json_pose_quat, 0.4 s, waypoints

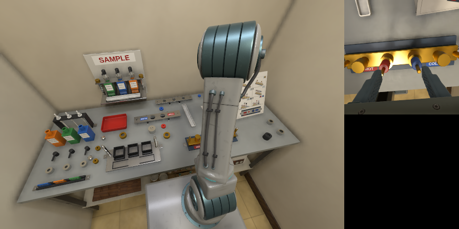R 382 -199 146, 0 0 -100, 0 -100 0, 66. Base. Head -12 49. Camera 0 134 736, 65 -13 -75, -20 -98 0
{"arm": {"position": [0.382, -0.199, 0.146], "rotation": [0.002, 1.000, 0.001, 0.002], "gripper": 0.066}, "base": [0.000, 0.000, 0.000], "head": [-0.205, 0.850]}

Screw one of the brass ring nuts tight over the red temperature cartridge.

{"arm": {"position": [0.425, -0.043, 0.111], "rotation": [0.001, 1.000, 0.002, 0.000]}}
